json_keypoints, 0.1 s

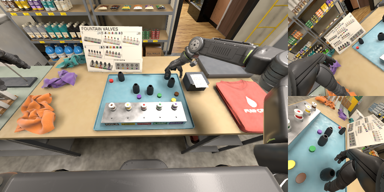R 593 -194 106, -8 -15 -99, 38 91 -16, 65, tips 12 1 104, 20 78 105, 5 78 105, -8 34 55, -18 33 50. L 382 402 307, 0 0 -100, -100 0 0, 81, tips 13 10 103, 18 -89 104, 3 -89 105, -11 -90 102, -24 -88 86. Base. Head -1 53. Camera 128 -1 527, 60 -2 -80, -2 -100 0
{"right": {"points": [602.6, -176.6, 224.5, 577.2, -232.6, 113.0, 609.6, -155.7, 99.1], "thumb": [12.4, 0.7, 104.4], "index": [20.3, 78.1, 105.1], "middle": [5.1, 77.8, 104.7], "ring": [-7.9, 34.1, 54.6], "little": [-17.6, 33.0, 50.0]}, "left": {"points": [382.6, 402.0, 427.4, 332.1, 401.7, 307.5, 432.7, 401.8, 307.3], "thumb": [12.6, 10.3, 103.3], "index": [17.8, -89.0, 104.3], "middle": [3.4, -89.5, 105.3], "ring": [-10.6, -90.1, 102.1], "little": [-23.7, -87.9, 85.8]}, "base": [0.0, 0.0, 0.000], "head": [-0.024, 0.924]}

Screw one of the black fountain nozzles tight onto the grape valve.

{"right": {"points": [614.0, -176.0, 216.2, 591.0, -234.7, 105.6, 621.5, -157.3, 90.5], "thumb": [12.5, 0.8, 104.4], "index": [20.3, 78.9, 105.0], "middle": [5.1, 78.4, 104.6], "ring": [-7.9, 34.2, 55.3], "little": [-18.1, 33.1, 49.4]}, "left": {"points": [382.3, 402.4, 427.4, 331.8, 401.9, 307.5, 432.4, 402.0, 307.4]}, "base": [0.0, 0.1, 0.000]}
